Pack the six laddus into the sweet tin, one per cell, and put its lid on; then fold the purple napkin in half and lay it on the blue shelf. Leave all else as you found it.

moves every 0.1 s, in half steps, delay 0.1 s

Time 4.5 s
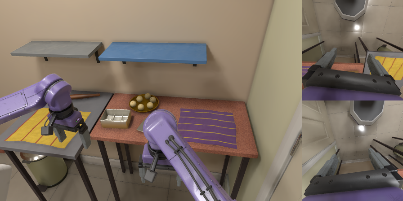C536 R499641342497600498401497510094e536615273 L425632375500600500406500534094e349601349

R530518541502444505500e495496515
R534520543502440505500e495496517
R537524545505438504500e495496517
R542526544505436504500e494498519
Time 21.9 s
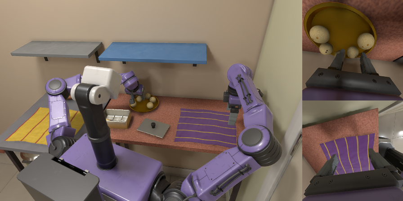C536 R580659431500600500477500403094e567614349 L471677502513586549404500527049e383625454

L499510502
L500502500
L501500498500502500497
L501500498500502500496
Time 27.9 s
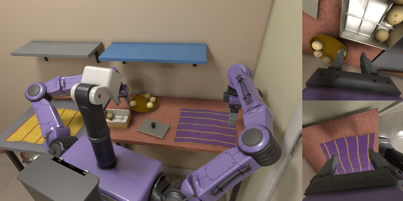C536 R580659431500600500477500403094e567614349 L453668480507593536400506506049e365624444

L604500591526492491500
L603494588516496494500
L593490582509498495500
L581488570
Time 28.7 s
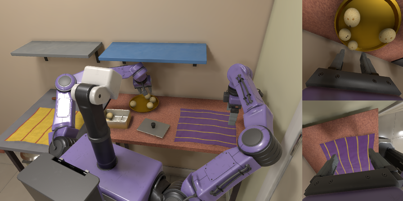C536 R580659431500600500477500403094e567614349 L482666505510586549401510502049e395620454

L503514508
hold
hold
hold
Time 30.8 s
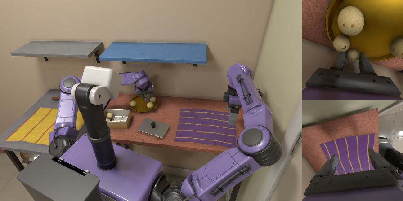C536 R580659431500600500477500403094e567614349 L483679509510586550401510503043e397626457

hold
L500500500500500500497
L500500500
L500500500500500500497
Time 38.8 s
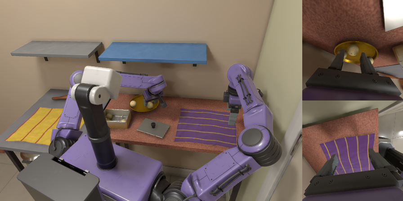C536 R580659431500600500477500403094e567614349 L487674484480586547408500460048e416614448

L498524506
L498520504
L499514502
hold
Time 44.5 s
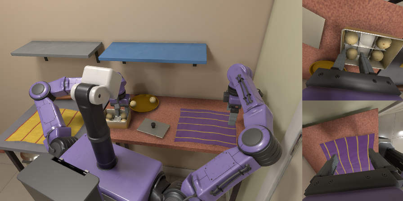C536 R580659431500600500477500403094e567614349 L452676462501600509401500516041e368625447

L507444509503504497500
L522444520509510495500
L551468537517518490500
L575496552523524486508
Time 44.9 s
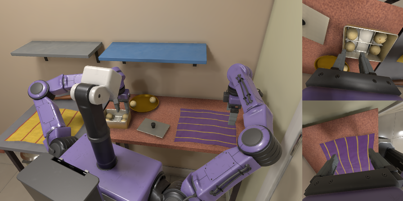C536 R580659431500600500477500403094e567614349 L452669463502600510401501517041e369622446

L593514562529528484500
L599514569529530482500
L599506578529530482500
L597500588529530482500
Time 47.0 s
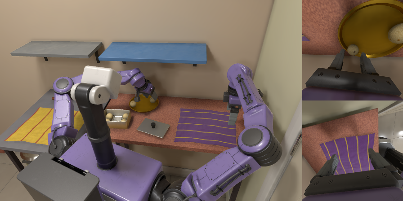C536 R580659431500600500477500403094e567614349 L490673497533586539417507555049e390626456

L505524504
L503520503
L501514503
hold
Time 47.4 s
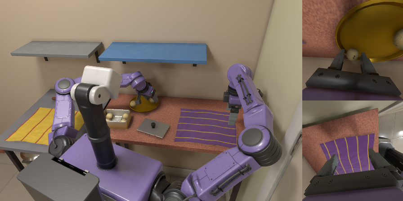C536 R580659431500600500477500403094e567614349 L491678498533586539417507555049e391628457

hold
L500500500500500500497
L500500500500500500496
L500500500500500500497
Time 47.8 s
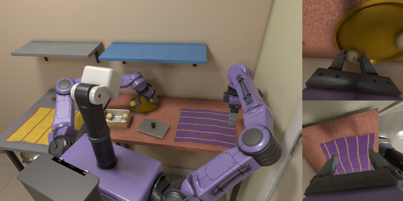C536 R580659431500600500477500403094e567614349 L491679498533586539417507555046e391628457

hold
L500498500500500500497
hold
L500500500500500500497
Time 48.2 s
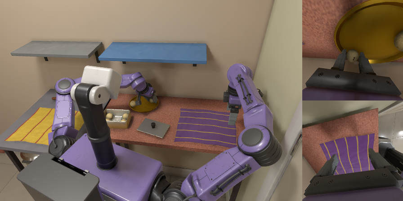C536 R580659431500600500477500403094e567614349 L491679498533586539417507555040e391628457

hold
L500500500500500500497
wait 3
L497484497
L493464491
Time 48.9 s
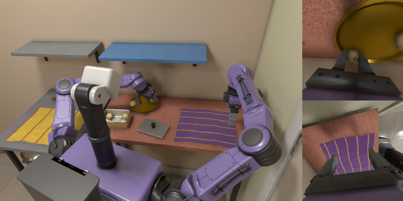C536 R580659431500600500477500403094e567614349 L491679499533586539417507555037e391628457

L484442482
L471432470497498501500e474480484
L447444451494494504500
L427466431489492506500
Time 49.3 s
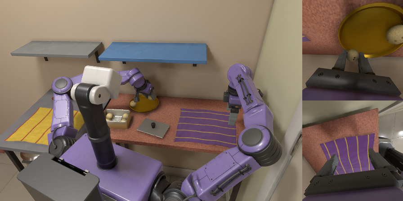C536 R580659431500600500477500403094e567614349 L489673497533586539417507555037e389625455

L410484420488490508500
L404492415485488509500
L402494414485486509500
L403496412483484510500
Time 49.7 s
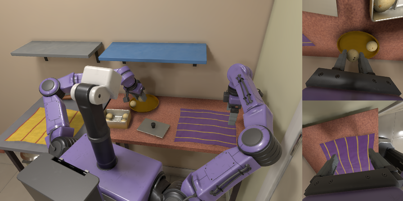C536 R580659431500600500477500403094e567614349 L474666483528589535414507550037e376623450

L405494413477482512500
L407494414474480515500
L417496425471478516500
L428498434471476518500
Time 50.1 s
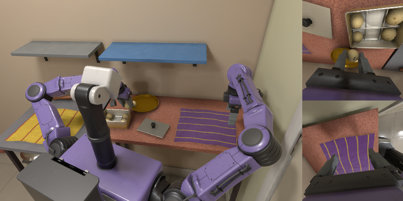C536 R580659431500600500477500403094e568614349 L457665467519595526408507539037e364625444

L441498446469474517500
L450496454471476518500
L459500463473478517500
L468504469477482514500
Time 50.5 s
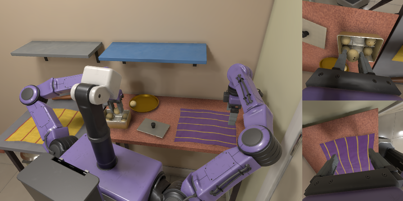C536 R580659431500600500477500403094e567614349 L445664456507599511403504524037e360625441

L480512481485488509500
L490516489
L495514496497498501500
L498508499
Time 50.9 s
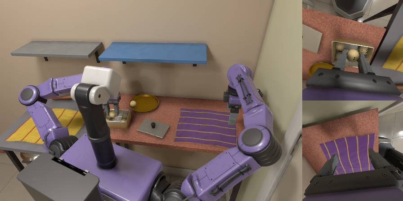C536 R580659431500600500477500403094e567614349 L441666452500600501401500516037e359626441

hold
hold
hold
L500510500
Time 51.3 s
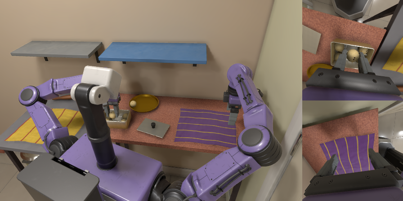C536 R580659431500600500477500403094e567614349 L441667452500600500401500515037e359626441

L503522499500498500500
L503532499
L500532500
L500528500
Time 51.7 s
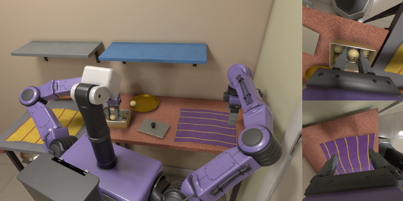C536 R580659431500600500477500403094e567614349 L441671452500600500401500514037e359627442

L500522500
L500514500
L500506500500500500504
hold
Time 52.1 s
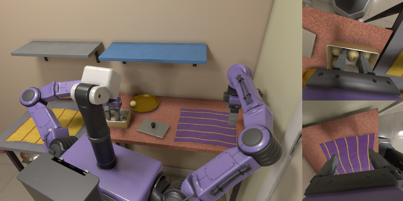C536 R580659431500600500477500403094e567614349 L441675452500600500401500514037e358629442

hold
hold
hold
hold
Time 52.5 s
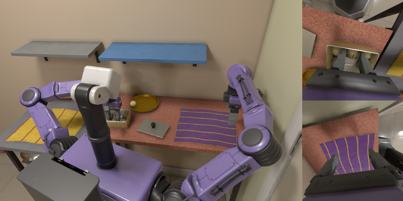C536 R580659431500600500477500403094e567614349 L441675452500600500401500514041e358629442

hold
hold
L500482500
L501464503502502501500
L511452520508508501500
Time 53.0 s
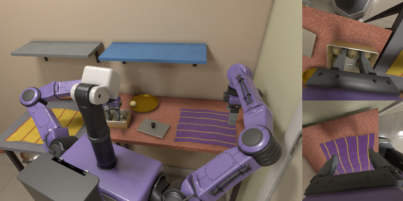C536 R580659431500600500477500403094e567614349 L441673452500600500401500514041e358629442

L522454540514518502500
L533470560521526502500e535472509
L539488571525532502508
L543500577530534502500
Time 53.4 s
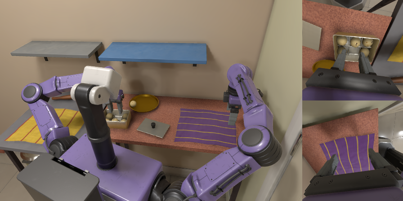C536 R580659431500600500477500403094e567614349 L445666460499600509403497526044e362624442

L544500580530534502500
L545500578530534502500
L545500578530534502500
L543500577530534502500
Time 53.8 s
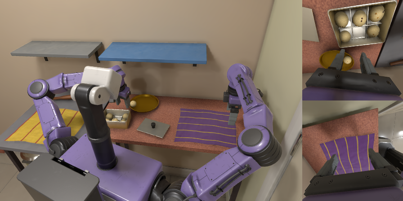C536 R580659431500600500477500403094e567614349 L452666472501597524410490542049e369620445

L542500575528534501500
L535502561523528501500
L525506543517520501500
L513512525
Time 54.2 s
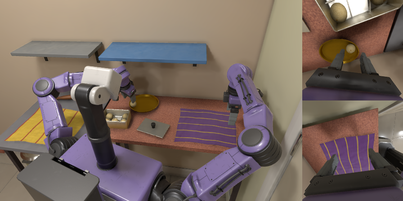C536 R580659431500600500477500403094e567614349 L460666486507591541421480558049e374620447

L507518514504504500500
hold
L501508503
hold
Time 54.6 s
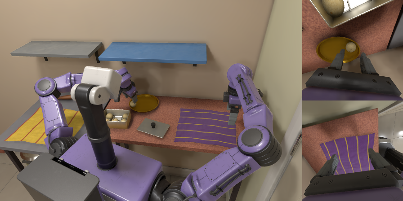C536 R580659431500600500477500403094e567614349 L462668489508590543423478560049e375620448

hold
hold
L502508501501514498500
L503518503501526498500
L503526503500536500500e477510497
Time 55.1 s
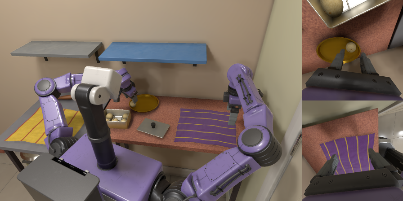C536 R580659431500600500477500403094e567614349 L462669489510590543426478563049e375621448

L506526502499534502500e495454465
L507528499500530500500e525388422
L501518503503516499500e535384413
Le525430441
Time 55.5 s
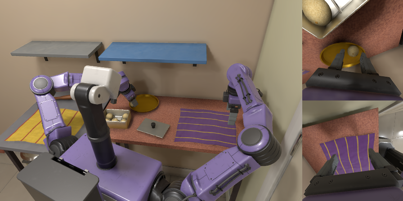C536 R580659431500600500477500403094e567614349 L463675489518590540441478577049e374615443

L496502505501500498500
L498502504
hold
hold
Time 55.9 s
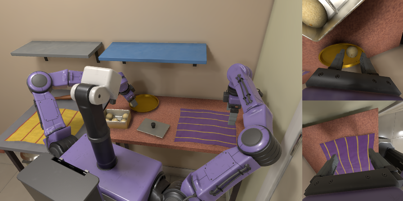C536 R580659431500600500477500403094e567614349 L462675490519589540441478578049e377606436

hold
hold
L498496499e492510508
Le490512509
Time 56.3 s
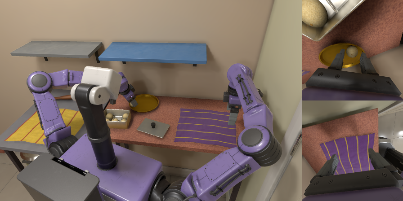C536 R580659431500600500477500403094e567614349 L462675490519589540441478577049e377606436

hold
hold
hold
L502498501499488502500
L503496503498476506500
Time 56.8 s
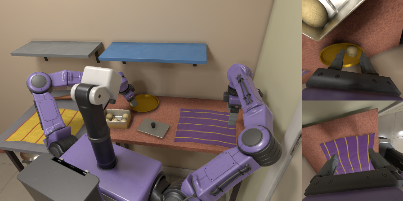C536 R580659431500600500477500403094e567614349 L462675490519589540441478578049e376608437

L507494505497468507500
L507496505495466507500
L505508504496474505500
L502518505
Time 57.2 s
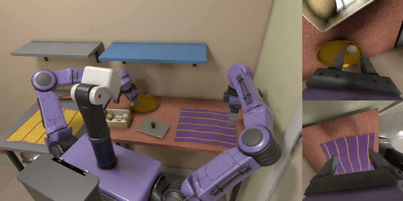C536 R580659431500600500477500403094e567614349 L463674491509591541429477567049e383604436

L499526506499494502500
L499526506
hold
L500508500
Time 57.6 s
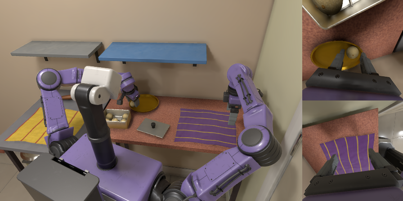C536 R580659431500600500477500403094e567614349 L463678492505591540425477562049e386604438

hold
L500500500500500500497
L500500500500500500496
L500500500500500500497
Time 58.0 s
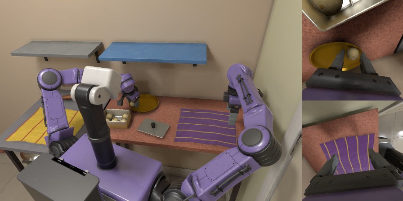C536 R580659431500600500477500403094e567614349 L463679492505591540425477562046e387604438

hold
L500500500500500500497
hold
L500500500500500500497
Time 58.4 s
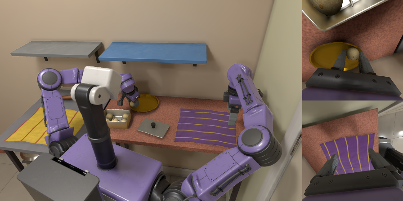C536 R580659431500600500477500403094e567614349 L463679492505591540425477562040e387604438

hold
L500498500500500500497
hold
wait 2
L500482496
